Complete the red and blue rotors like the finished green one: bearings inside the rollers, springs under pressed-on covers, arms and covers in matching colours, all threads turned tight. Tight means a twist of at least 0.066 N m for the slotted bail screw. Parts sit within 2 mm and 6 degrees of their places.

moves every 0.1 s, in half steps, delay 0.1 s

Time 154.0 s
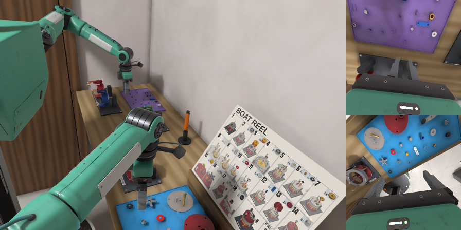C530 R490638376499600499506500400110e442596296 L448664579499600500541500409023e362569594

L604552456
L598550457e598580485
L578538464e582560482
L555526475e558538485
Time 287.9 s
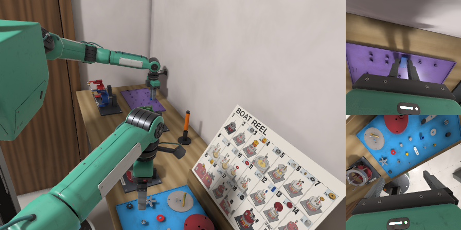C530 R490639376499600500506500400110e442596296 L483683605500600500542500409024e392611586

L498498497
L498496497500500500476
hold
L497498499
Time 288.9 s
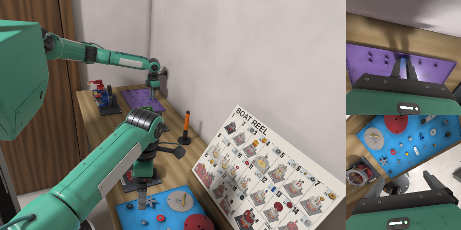C530 R490639376499600499506500400110e442596296 L483682605500600500542500409017e392611586

L483458491
L460458479
L436458466
L413452451
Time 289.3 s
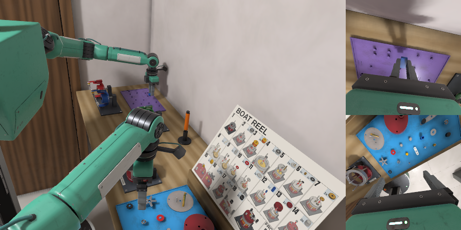C530 R490639376499600499506500400110e442596296 L479674603500600501542501409017e387606589

L400444443
L393442440
L392442438498502501500
L392442438e458324487
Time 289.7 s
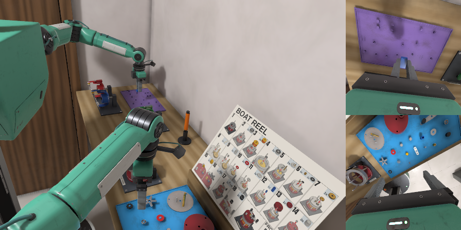C530 R490638376499600499506499400110e442596296 L460664593500600501542501409017e371580595

L392442438e453342474
L391442441e453360463
L390448442
L392472442
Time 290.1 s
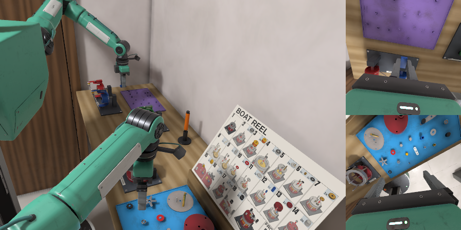C530 R490639376499600500506500400110e442596296 L438653580500600501541501409017e361545590

L400498443
L425518458
L454522476
L480514489
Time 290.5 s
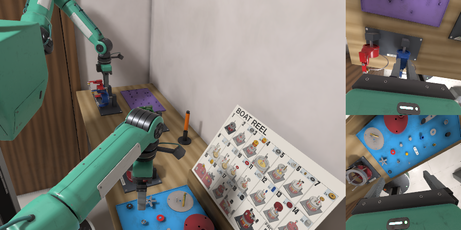C530 R490638375499600500506500400110e442596296 L418651569500600500541500409017e354530583

L493504495
hold
hold
L498500501
L498506501
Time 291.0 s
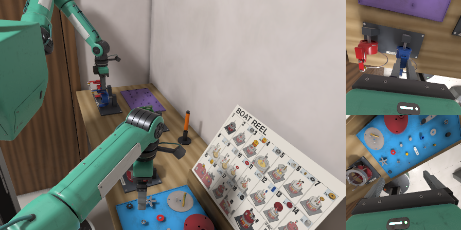C530 R490639376499600500506500400110e442596296 L416653568500600500541500409017e355529582

L498508501500502500500
L498508501
L497506499
L496506498
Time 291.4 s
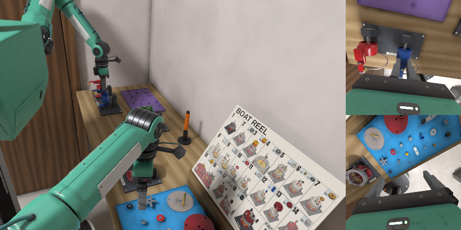C530 R490639376499600500506500400110e442596296 L416655569500600500541500409017e355531583

L497504499
hold
L497498499
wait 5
L497504499
L497508499
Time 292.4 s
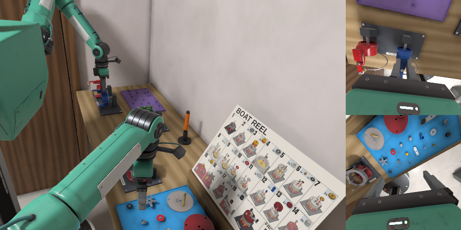C530 R490639376499600500506500400110e442596296 L416655569500600500541500409017e356531583

L497514499
L497518499
hold
hold
hold
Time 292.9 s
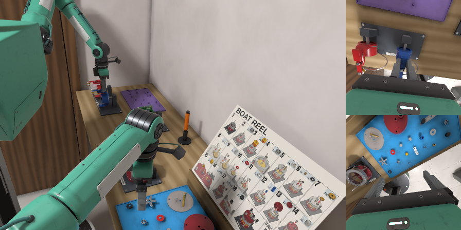C530 R490639375499600500506500400110e442596296 L416656568500600500541500409017e356532584

L496506500
L496498500
hold
hold
hold
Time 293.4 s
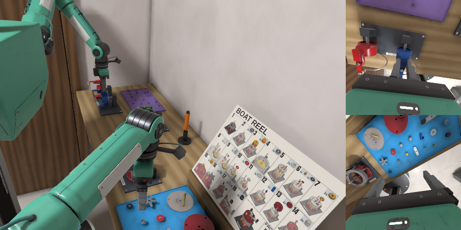C530 R490639376499600500506500400110e442596296 L416656568500600500541500409017e356531583

hold
L497496499500500500510
L497496499500500500507
hold
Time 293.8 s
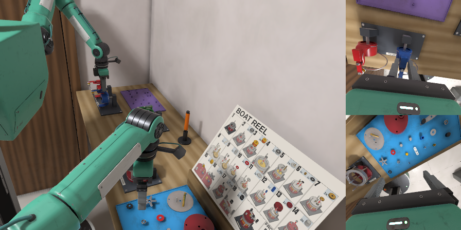C530 R490638376499600500506500400110e442596296 L416656569500600500541500409027e356531584

hold
hold
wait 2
L499484498
L506470494500500500521
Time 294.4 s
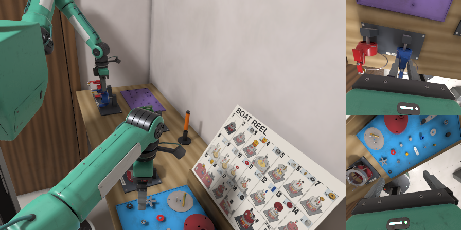C530 R490639376499600500506500400110e442596296 L416655569500600500541500409024e356531583

L528466481
L553472464
L580480451
L598484443
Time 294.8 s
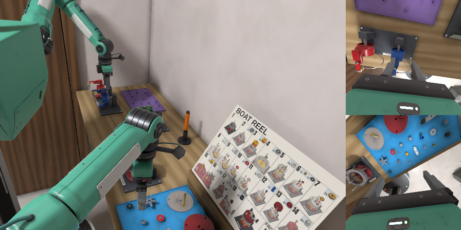C530 R490638375499600500506500400110e442596296 L424649564500600500541500409045e356532584

L600488442
L591490442
L583490447
L573490455500498500500
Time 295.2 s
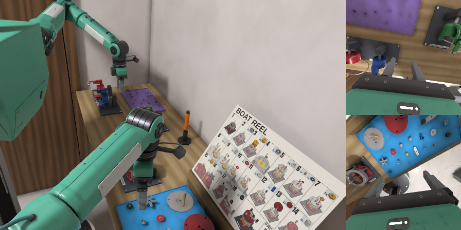C530 R490639376499600500506500400110e442596296 L444647552500600500540500409045e366556593

L567490461e559700491
L575490454e585674471
L593486441e618652452
L605488434500502500500e637620441
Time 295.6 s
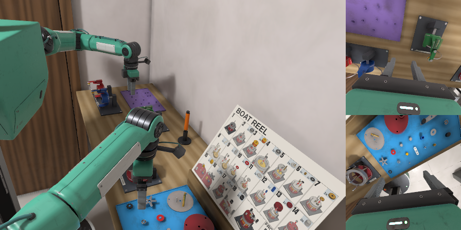C530 R490638376500600499506499400110e442596296 L460645543500600500541500409045e378596592

L609486432e636552448
L607486433e630502457
L606484436e622474459
L606486436e617476450
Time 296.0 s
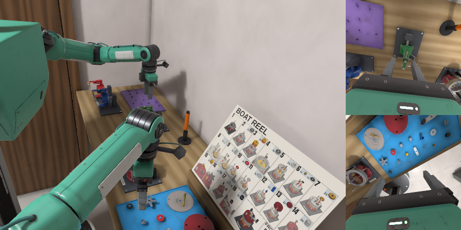C530 R490639376499600499506500400110e442596296 L483642529499600500541501409045e406610582

L604486437e610478443
L606488436e606488431
L605490439e599492424
L603496438
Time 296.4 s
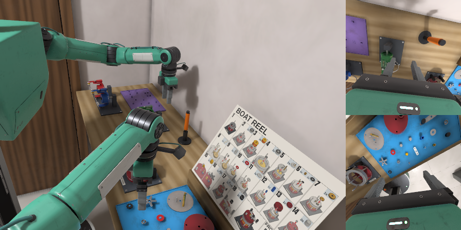C530 R490639375499600499506500400110e442596296 L506640516499600500541501409045e430606570

L601502439
L586506450
L564506463
L537506481
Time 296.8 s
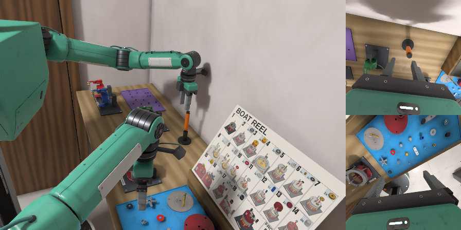C530 R490639375499600500506500400110e442596296 L526640504499600501541501409045e447605553

L515504494
L501502502501500497500
hold
hold
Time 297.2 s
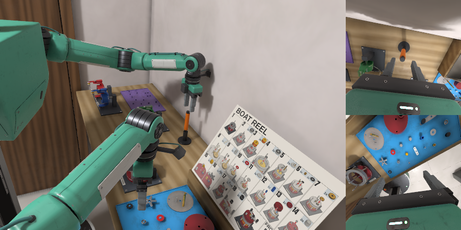C530 R490639375499600500506500400110e442596296 L529640502500600501541501409045e450604548

hold
hold
L497500502
hold
L497500502
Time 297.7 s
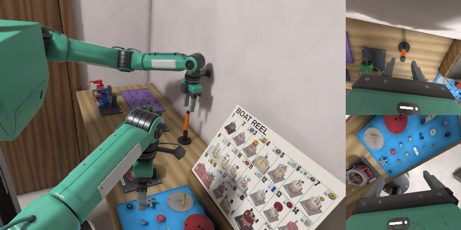C530 R490639375499600500506500400110e442596296 L529640502500600501541501409045e450604548

hold
hold
L500510496
L500524493
L500542496
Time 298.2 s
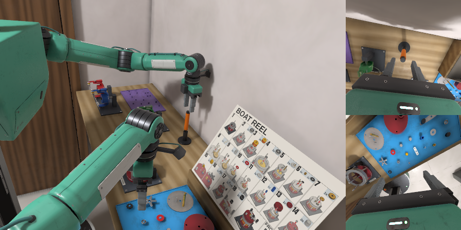C530 R490639375499600500506500400110e442596296 L529641502500600501541501409045e450605548

L499552498
L498558501
L498556501
L497550499
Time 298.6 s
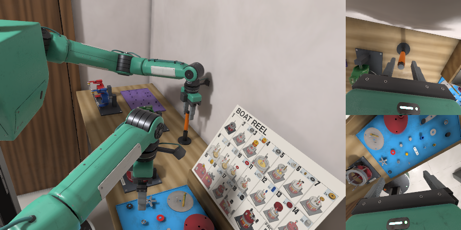C530 R490639375499600500506500400110e442596296 L530652502500600501541501409045e449609547

L497542499e499512494
L498524501
hold
hold
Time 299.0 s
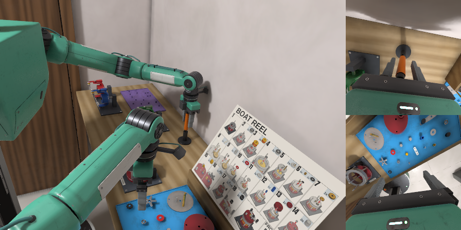C530 R490639375499600500506500400110e442596296 L530661501500600501541501409045e448612547

L497498499500500500460
L497498499500500500460
L497498499500500500467
hold
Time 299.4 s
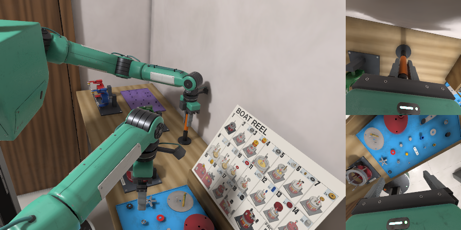C530 R490639375499600500506500400110e442596296 L530661501500600501541501409019e448612547

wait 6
L498496501
hold
hold
hold
L498476501
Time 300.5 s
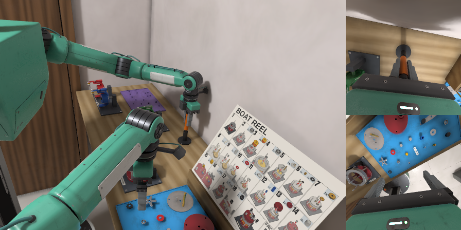C530 R490639375499600500506500400110e442596296 L530661501500600501541501409019e448612547

L497452499
L497432499
L492424502
L471428514
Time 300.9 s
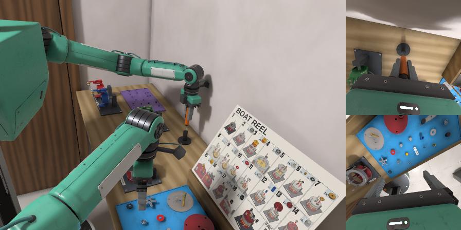C530 R490639375499600500506500400110e442596296 L530651501500600501541501409019e449609547

L448436530
L419444547e452476572
L399444557e437460590
L390444562e425444597
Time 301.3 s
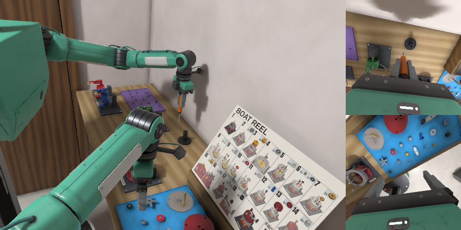C530 R490639375499600500506500400110e442596296 L518638508501600501541501409019e444605557

L389448560e420446589
L389450560
L386458562
L384472563
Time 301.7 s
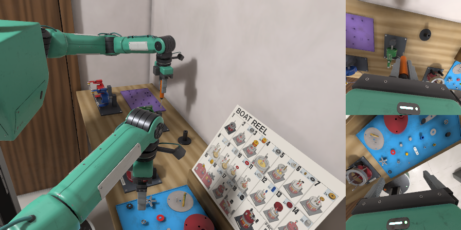C530 R490639375499600500506500400110e442596296 L495628521501600501541501409019e427595576

L381484565
L379492566
L379494566
L382494564
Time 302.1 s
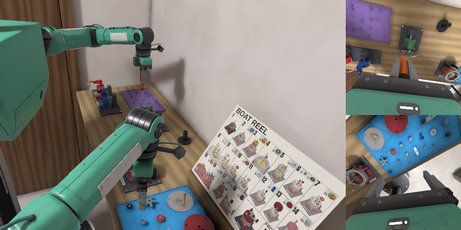C530 R490639376499600500506500400110e442596296 L471625534501600501541501409019e402589589

L382494564
L380494563
L381494562
L382492564
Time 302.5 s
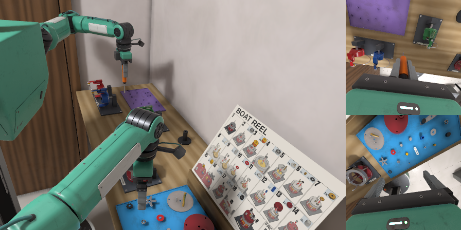C530 R490639376499600500506500400110e442596296 L450624546500600501541501409019e370575595

L382492564
L386492562e353422447
L391494559e367440439
L413494546
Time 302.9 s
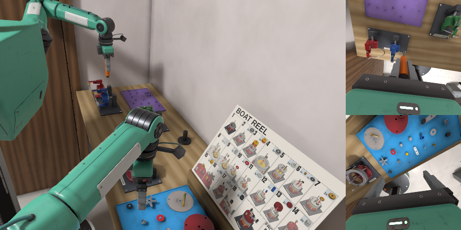C530 R490638376499600500506500400110e442596296 L423623561500600500541500409019e337556587

L438496532
L470498515
L489498504
hold
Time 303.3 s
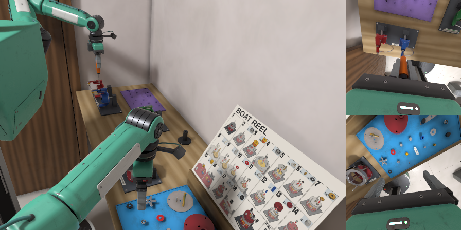C530 R490639376499600500506500400110e442596296 L412623567500600500541500409019e322549578

hold
L497498499
hold
L493500508500488500500
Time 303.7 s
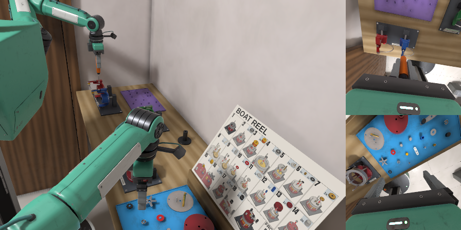C530 R490639376499600500506500400110e442596296 L412623567500600500541500409019e321549578

L486502524500464500500
L477506539500444500500
L472508547502434499500e478488483
L469508550502428499500e478490483
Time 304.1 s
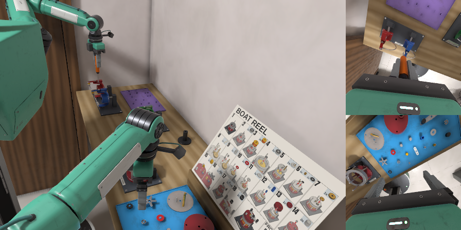C530 R490639376499600500506500400110e442596296 L409624573499600500565500424019e319547576

L471506549502426499500e484488484
L471506549502426499500e486486485
L473508546502426499500e490488487
L473508546502430499500e491486489
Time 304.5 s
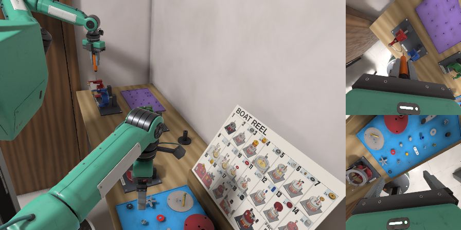C530 R490639376499600500506500400110e442596296 L403626584500600501595501468019e315545572

L472510547502434499500e495490491
L473512546502442499500e497492495
L477516536502452499500e501496497
L487512521502470499500e503498501
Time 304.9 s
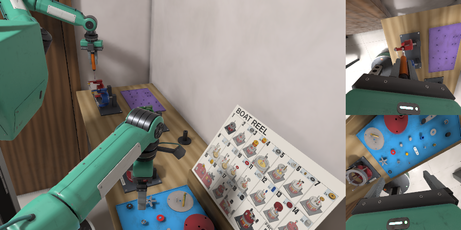C530 R490638376499600500506500400110e442596296 L398629593500600501599500512019e313542570

L492506507503486501500
L497498499
L498496497500500500500
hold
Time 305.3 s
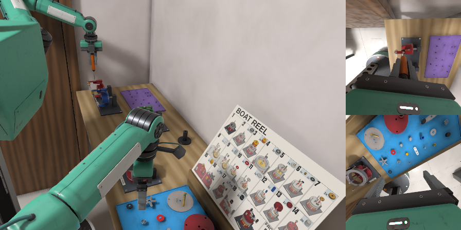C530 R490639376499600500506500400110e442596296 L397630595499600503597500522019e314542570

L499498498
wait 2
L498498497
L500498496
hold
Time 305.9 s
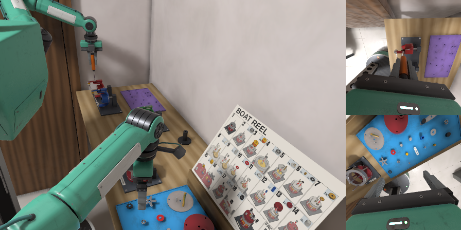C530 R490639376499600500506500400110e442596296 L397630595499600502598500522019e314542570

L499498498
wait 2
L497502499
L497506499
L497506499
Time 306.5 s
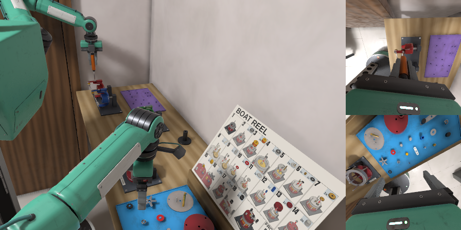C530 R490639376499600500506500400110e442596296 L397630595499600502598500522019e314542570

L497504499
L497502499
L497502499
hold
hold
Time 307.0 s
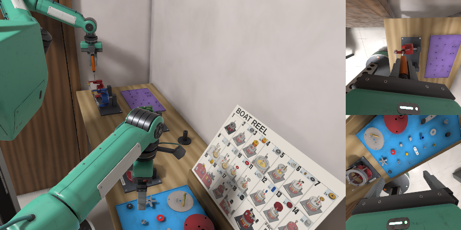C530 R490639376499600500506500400110e442596296 L397631595499600502598500522019e314542571

L499502498500504500500
L501502497500510500500
L501502495500516500500
L501500495500518500500
L501500495499518498500
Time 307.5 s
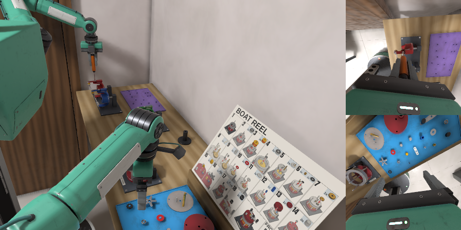C530 R490639376499600500506500400110e442596296 L398631595499600502599501516019e314542571

L501502495499518498500
L500502496499518498500
L499500498497518499500
L497500499497518499500
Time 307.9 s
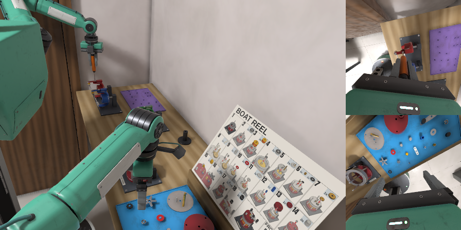C530 R490638376499600500506500400110e442596296 L398631594499600503600501503019e315542571

L496500500499518498500
L494500501499518498500
L492500502499516498500
L494500501500516500500
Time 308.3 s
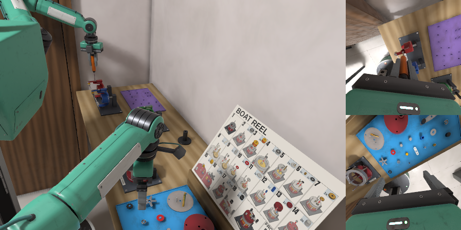C530 R490639376499600500506500400110e442596296 L398632595500600502600500490019e314543570

L497500499501518502500
L501500497502518503500
L502500496501518502500
L501500495500518500500
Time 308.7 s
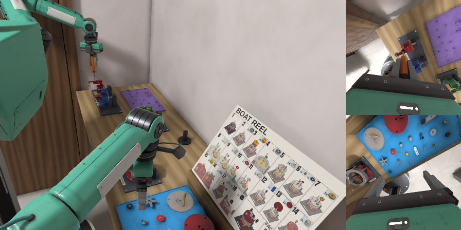C530 R490638376499600500506500400110e442596296 L398632595500600502598500478019e314543571

L501500495500516500500
L501500495500516500500
L499502498499518498500
L497502499499518498500
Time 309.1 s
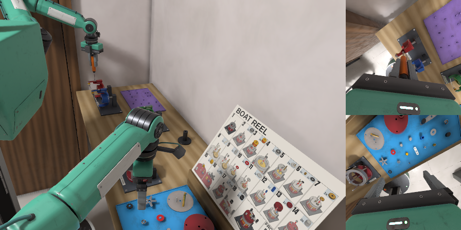C530 R490638376499600500506500400110e442596296 L398632594500600503595501468019e314543571

L496500500499518498500
L494500501499518498500
L492500502500518500500
L494502501500518500500
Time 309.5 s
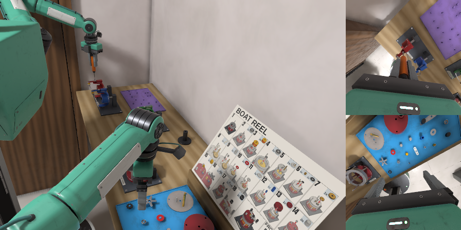C530 R490639376499600500506500400110e442596296 L398632595501600502589500455019e313544570

L497502499501518502500
L499500498501514502500
L499500498501508502500
hold
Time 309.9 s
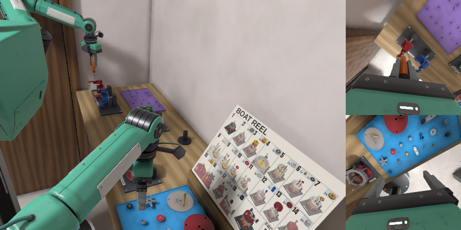C530 R490639376499600500506500400110e442596296 L398632594501600502584500445019e313544570

hold
L497502499500508500500
L497502499500520500500
L497502499500530500500
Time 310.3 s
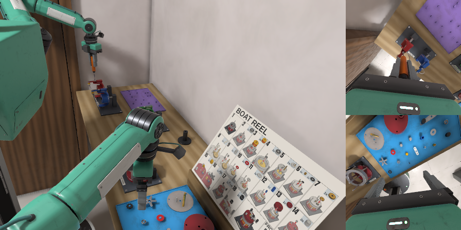C530 R490639376499600500506500400110e442596296 L398632594501600502582500443019e313544570

L497500499501536502500
L497502499501536502500
L497502499501536502500
L497502499500534500500
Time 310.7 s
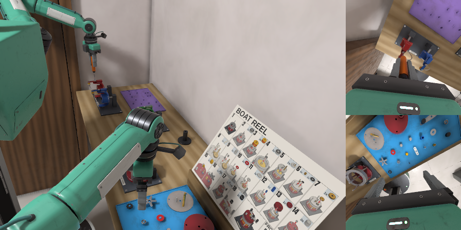C530 R490639376499600500506500400110e442596296 L398632594502600502567500426019e313544570

L497502499500534500500
L497502499500530500500
L497502499501522502500
L497502499501516502500
